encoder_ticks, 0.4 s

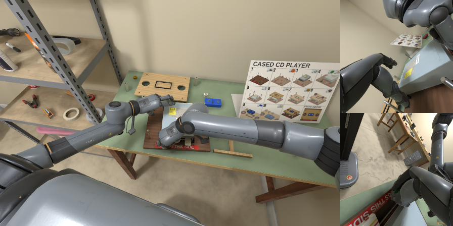R joints 66 28 -88 100 92 -44 -61, 392 129 875, 16 12 -98, -68 73 -2, 7, tips 19 35 122, 24 54 123, 6 62 125, -13 38 59. L joints -7 54 -27 102 -33 12 56, 534 212 932, 59 -22 -78, -48 68 -55, 96, tips 17 13 122, 29 -105 124, 6 -107 125, -13 -40 67. Torso joints 747. Base. Camera 120 25 1493, 56 20 -80, 34 -94 0
2801,2363,1048,3188,3091,1551,1352,7,19,35,122,24,54,123,6,62,125,-13,38,59,1970,2666,1738,3211,1674,2189,2686,96,17,13,122,29,-105,124,6,-107,125,-13,-40,67,747,0,0,2048

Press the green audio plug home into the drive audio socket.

2801,2359,1049,3183,3093,1549,1350,0,19,38,121,25,53,123,6,57,123,-13,37,60,1970,2666,1737,3211,1674,2189,2686,96,17,13,122,29,-106,124,6,-107,125,-13,-40,67,747,0,0,2048
